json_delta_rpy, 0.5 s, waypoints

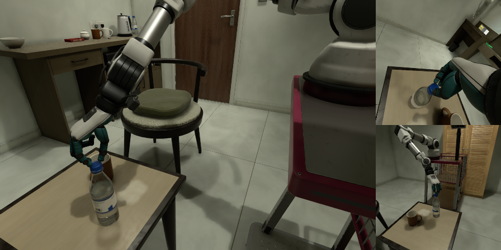R 813 175 235, 1 0 -100, 57 82 1, 14, tips 15 33 125, 23 61 126, 6 62 126, -10 40 66. Camera 407 478 572, 36 -81 -47, -91 -41 1

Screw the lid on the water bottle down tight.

{"arm": {"position": {"x": 0.1, "y": -0.3, "z": -6.0}, "rotation": {"roll": 5.0, "pitch": 4.6, "yaw": 0.5}, "thumb": {"thumb_x": 0.0, "thumb_y": 0.1, "thumb_z": 0.2}, "index": {"index_x": 0.0, "index_y": 0.2, "index_z": 0.1}, "middle": {"middle_x": 0.0, "middle_y": 0.2, "middle_z": 0.1}, "ring": {"ring_x": 0.0, "ring_y": 0.0, "ring_z": 0.1}}}
